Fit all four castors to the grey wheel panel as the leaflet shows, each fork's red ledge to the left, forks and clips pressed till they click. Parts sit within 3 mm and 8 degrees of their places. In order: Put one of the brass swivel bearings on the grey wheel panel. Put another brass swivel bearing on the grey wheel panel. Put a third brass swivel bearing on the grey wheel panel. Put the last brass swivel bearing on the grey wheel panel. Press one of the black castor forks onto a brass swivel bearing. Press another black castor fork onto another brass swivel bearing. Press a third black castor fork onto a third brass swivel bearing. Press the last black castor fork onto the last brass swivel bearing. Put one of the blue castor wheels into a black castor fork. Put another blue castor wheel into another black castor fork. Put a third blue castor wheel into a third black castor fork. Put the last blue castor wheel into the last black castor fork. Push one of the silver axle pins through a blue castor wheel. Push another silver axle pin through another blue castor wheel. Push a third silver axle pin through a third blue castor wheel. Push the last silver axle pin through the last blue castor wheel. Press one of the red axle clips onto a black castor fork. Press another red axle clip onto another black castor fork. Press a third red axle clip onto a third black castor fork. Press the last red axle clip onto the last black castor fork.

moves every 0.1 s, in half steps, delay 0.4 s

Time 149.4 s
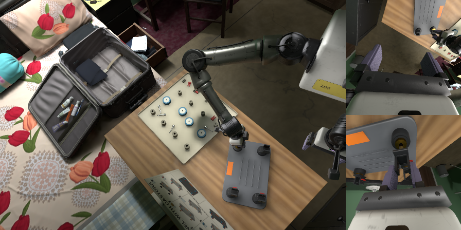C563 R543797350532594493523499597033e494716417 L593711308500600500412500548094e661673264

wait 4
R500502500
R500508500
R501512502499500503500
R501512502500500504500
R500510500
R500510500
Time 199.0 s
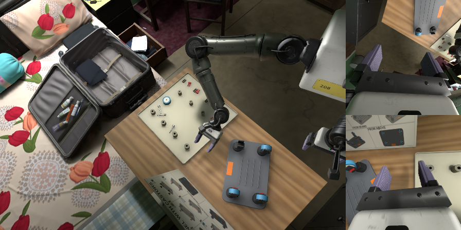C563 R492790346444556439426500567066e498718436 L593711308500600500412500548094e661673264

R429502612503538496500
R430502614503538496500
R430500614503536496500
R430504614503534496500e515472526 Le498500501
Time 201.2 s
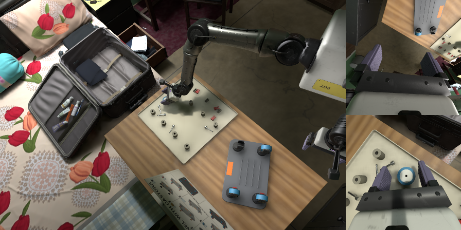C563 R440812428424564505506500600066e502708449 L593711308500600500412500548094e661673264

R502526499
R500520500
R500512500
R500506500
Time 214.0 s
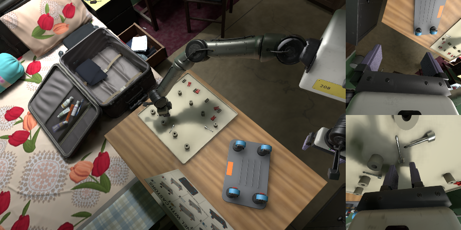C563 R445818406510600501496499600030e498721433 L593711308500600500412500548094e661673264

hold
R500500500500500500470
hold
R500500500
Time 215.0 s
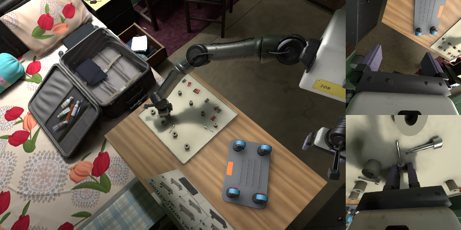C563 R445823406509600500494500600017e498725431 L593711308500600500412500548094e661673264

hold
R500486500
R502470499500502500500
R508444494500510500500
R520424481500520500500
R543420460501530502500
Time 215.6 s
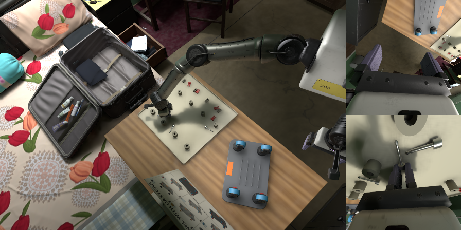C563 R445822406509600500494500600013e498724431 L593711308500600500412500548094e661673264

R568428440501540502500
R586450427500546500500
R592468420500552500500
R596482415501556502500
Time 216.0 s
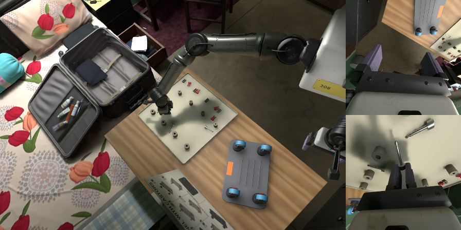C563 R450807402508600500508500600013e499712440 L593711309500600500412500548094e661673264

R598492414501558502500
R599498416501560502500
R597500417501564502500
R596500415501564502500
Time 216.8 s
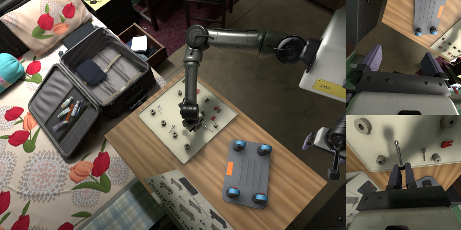C563 R488799370503600497576500565013e499709441 L593711308500600500412500548094e661673264

R598504419502556499500
R597508417502552499500
R594514421502546499500
R584524431502536499500
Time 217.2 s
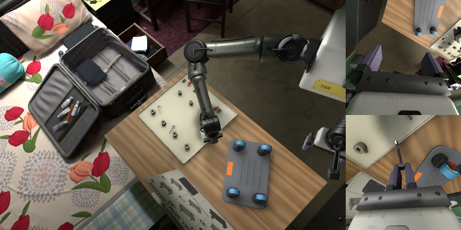C563 R509799352500600498597500524013e496718429 L593711308500600500412500548094e661673264

R566530444502528499500
R539532467500518500500e516532452
R517528485500508500500
R503516496
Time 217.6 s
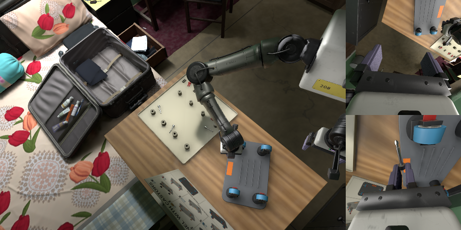C563 R529801335500600499599500488013e497732410 L593711308500600500412500548094e661673264

hold
hold
hold
hold
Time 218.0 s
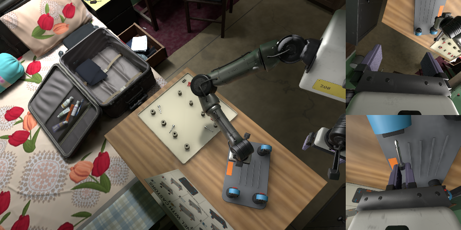C563 R537808328500600500597500477013e501740399 L593711308500600500412500548094e661673264

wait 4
R503500505502500499500
R505500513
R507500523503498501500
R508500534
R510500537
R508500538
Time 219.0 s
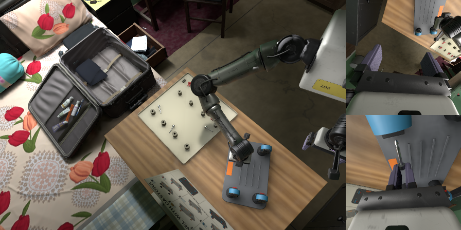C563 R537808329500600500597500477013e501740399 L593711308500600500412500548094e661673264

R507500532
R506500526
R504500516
R502498508
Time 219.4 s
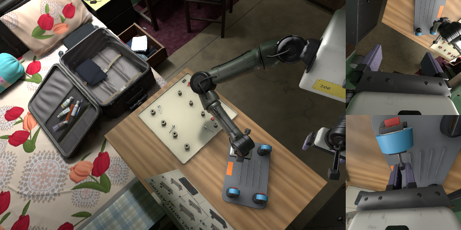C563 R539808335500600501598500478013e500739403 L593711308500600500412500548094e661673264

hold
hold
hold
hold
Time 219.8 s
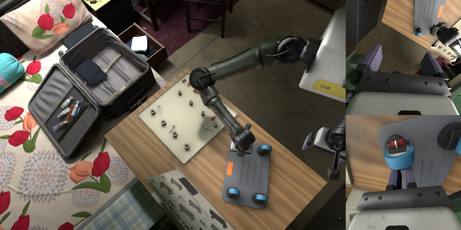C563 R540808341500600501598500478013e500738408 L593711308500600500412500548094e661673264

hold
R500500500
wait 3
R501500502500500500512
hold
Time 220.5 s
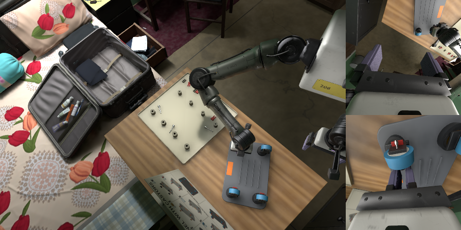C563 R540808341500600501598500478013e500738408 L593711308500600500412500548094e661673264

hold
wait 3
R500496500
R498484501
R496468505500506500505
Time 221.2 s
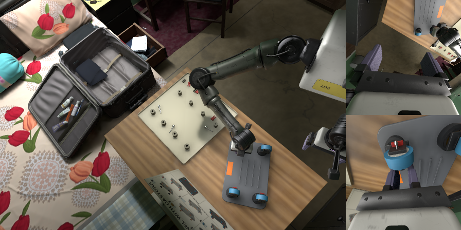C563 R540808341500600501598500478025e500738408 L593711308500600500412500548094e661673264

R487450514498518501500
R473442527498532501500
R456452545498548501500
R443466556498558501500
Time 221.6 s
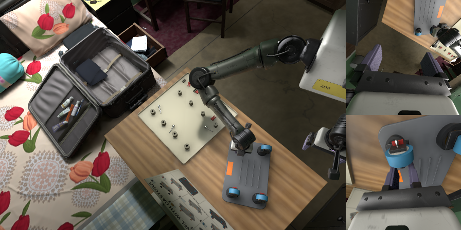C563 R540806341500600501597500477025e500738408 L593711308500600500412500548094e661673264

R442480559496562502500
R445490555496562502500
R448496551496562502500
R448498549499562503500
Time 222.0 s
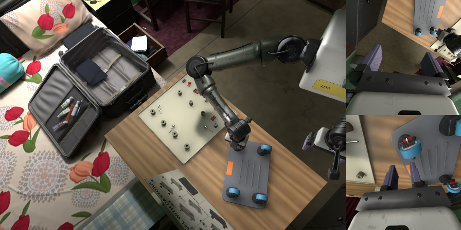C563 R533795348499600500587501451030e497730417 L593711308500600500412500548094e661673264

R451500550499562503500
R451504550499562503500
R451508550499564503500
R450512548500564504500
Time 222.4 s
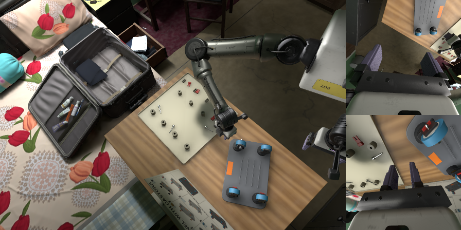C563 R521793360497600498555500416030e497719432 L593711308500600500412500548094e661673264

R451520550500562504500
R453532549500562504500
R456546545500562504500
R462560540501558502500
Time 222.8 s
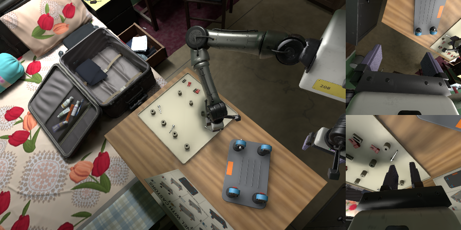C563 R510794371495600499510500400030e499711441 L593711308500600500412500548094e661673264

R473566527501550502500
R486562516501540502500
R495548507501524502500
R497528504501512502500
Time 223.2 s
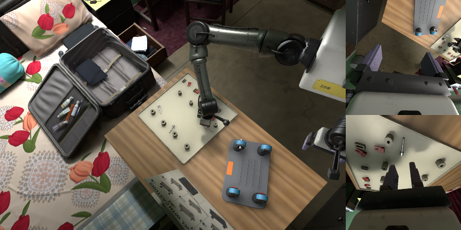C563 R500802381492600503464500407030e500707445 L593711308500600500412500548094e661673264

R498512501
R500502500
hold
hold
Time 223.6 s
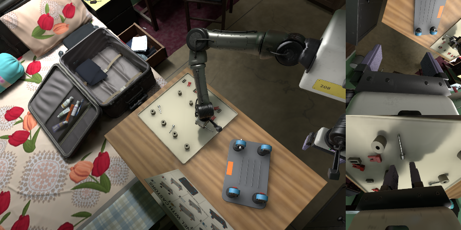C563 R497814384493600505441500419030e500713443 L593711308500600500412500548094e661673264

hold
R500504500
R500508500
R500518500
R498524501
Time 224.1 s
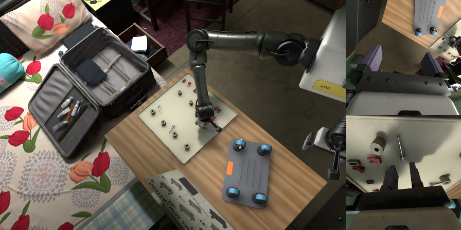C563 R497815384492600506441500420030e500714442 L593711308500600500412500548094e661673264

R500526500500498500500
R500526500
R500520500
R500512500
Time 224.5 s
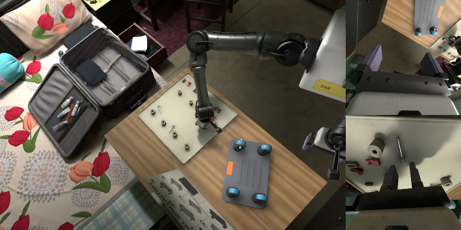C563 R496818384492600506441500419030e500716441 L593711308500600500412500548094e661673264

hold
hold
R500500500500500500470
hold
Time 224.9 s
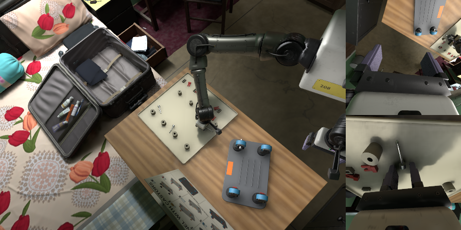C563 R496823384492600505441500419030e500719440 L593711308500600500412500548094e661673264

hold
hold
hold
hold
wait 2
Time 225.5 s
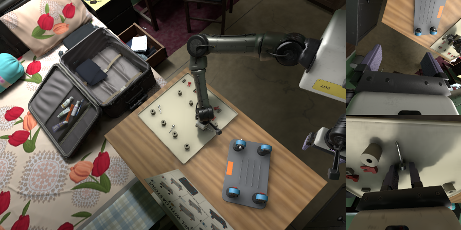C563 R496823384492600505441500419024e500719440 L593711308500600500412500548094e661673264

hold
hold
R500486500
R500468500500498500500
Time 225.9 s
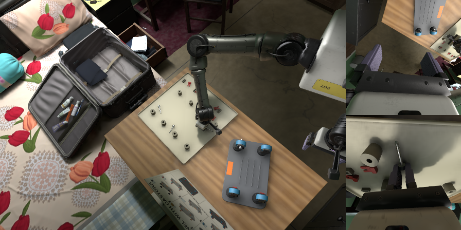C563 R496823384492600505441500419013e500719440 L593711308500600500412500548094e661673264

R501440493500490500500
R503418480499480498500
R509408451499468498500
R516414425499458498500
R523432399501452497500e486520460
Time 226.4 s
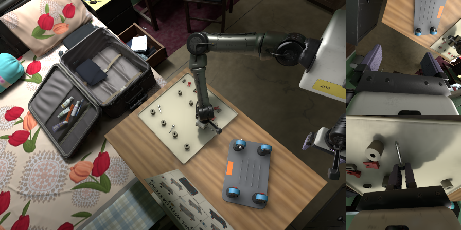C563 R497818384492600505443500418013e500717441 L593711308500600500412500548094e661673264

R526452384501448497500
R528472374498442496500
R528486374498438496500
R528494374501436497500
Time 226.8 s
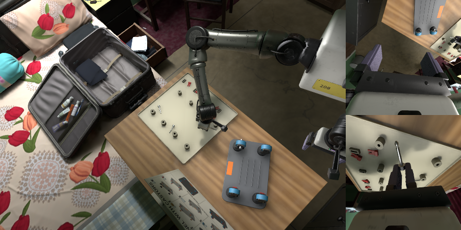C563 R500798369492600503470500405013e499713439 L593711309500600500412500548094e661673264

R528498374501436497500
R528500374501434497500
R528500374501434497500e510530383
R528500374501436497500e517522379
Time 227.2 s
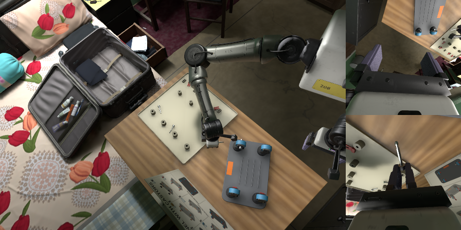C563 R506794342494600499516500401013e496725420 L593711309500600500412500548094e661673264

R528500374501438497500e524518380
R529504375501440497500e533514380
R529508375502442499500e543510377
R529516375500446500500e555508378
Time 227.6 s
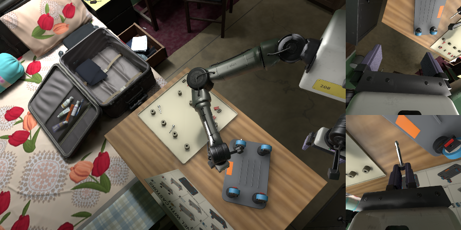C563 R512794314498600499561500420013e499733394 L593711308500600500412500548094e661673264

R527528381500454500500e564508384
R521544404500462500500
R516556429500472500500
R508552462500482500500
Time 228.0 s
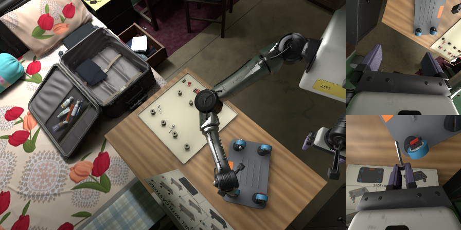C563 R518795290500600500586500449013e505735374 L593711308500600500412500548094e661673264

R502538486
R497522499499498503500
hold
hold
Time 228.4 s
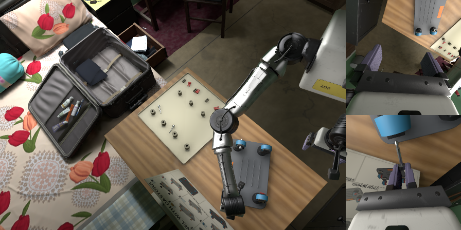C563 R523804271501600500596499473013e519738352 L593711308500600500412500548094e661673264

hold
R498500501
hold
hold
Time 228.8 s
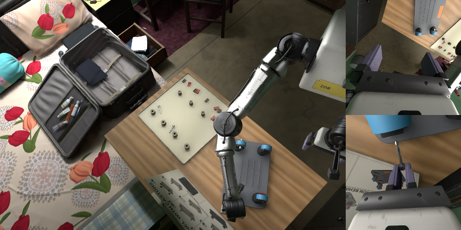C563 R523808270499600500597501476013e523740349 L593711308500600500412500548094e661673264

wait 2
R501500506
R505500513499498498500
R506500526
R509500536
R510500537
R509502536
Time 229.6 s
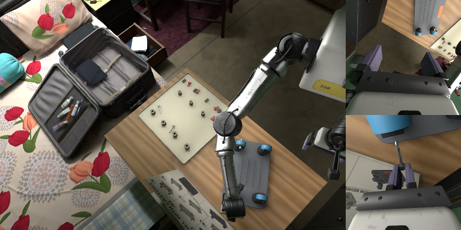C563 R523808271500600500597500475013e522740350 L593711308500600500412500548094e661673264

R507500532
R506500526
R504500516
R502500508
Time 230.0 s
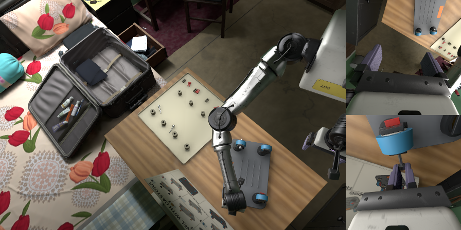C563 R524808277500600500597500476013e518741356 L593711308500600500412500548094e661673264

hold
hold
hold
hold
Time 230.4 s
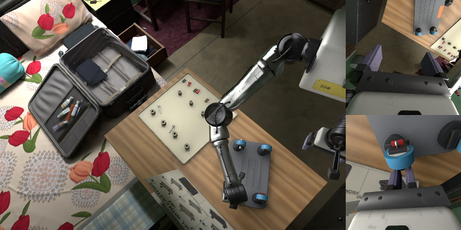C563 R526808283500600500597500476013e514741362 L593711309500600500412500548094e661673264

hold
R500500500500500500512
hold
hold
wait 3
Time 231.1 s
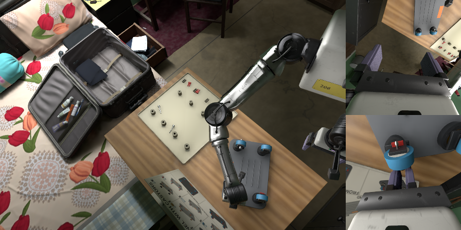C563 R526808283500600500597500476013e514742362 L593711308500600500412500548094e661673264

hold
hold
R501494502
R501482502
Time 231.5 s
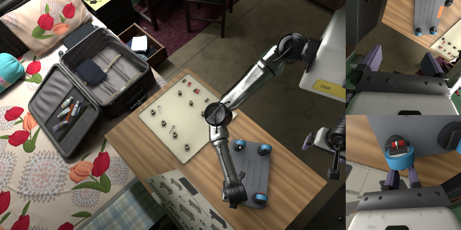C563 R526808283500600500597500476025e514742362 L593711308500600500412500548094e661673264

R494462510500506500505e480476510
R482444527500512500500
R462440553500522500500
R446456579500530500500
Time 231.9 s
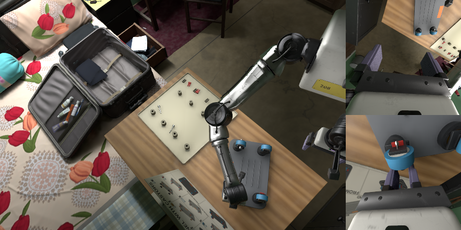C563 R526807283500600499597500476025e514741362 L593711308500600500412500548094e661673264

R436472595500538500500
R431486602500544500500
R429492603500548500500
R431496602500550500500
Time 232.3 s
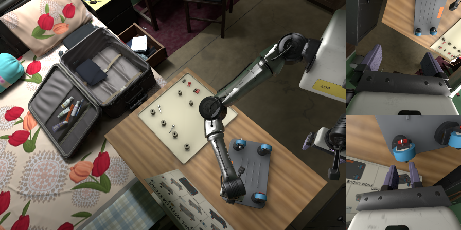C563 R520796291500600499593500465030e505735374 L593711308500600500412500548094e661673264

R431500602498552501500e479470600
R431500602498556501500e485466599
R430500605501560502500e492466594
R429500603501560502500e497464587
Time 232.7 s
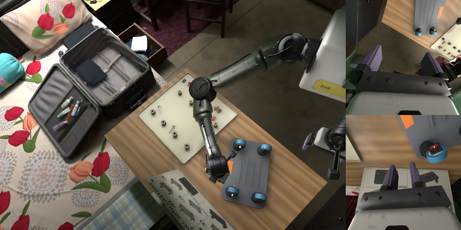C563 R505793313499600498576500436030e498731397 L593711308500600500412500548094e661673264

R431502602499562503500
R431500602499564503500
R431500602501564502500
R429500603501562502500
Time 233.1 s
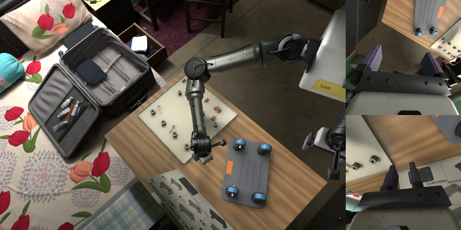C563 R490793336497600499542500409030e495724417 L593711308500600500412500548094e661673264

R430500605501562502500
R430500605501564502500
R431500602501562502500
R431500602501560502500
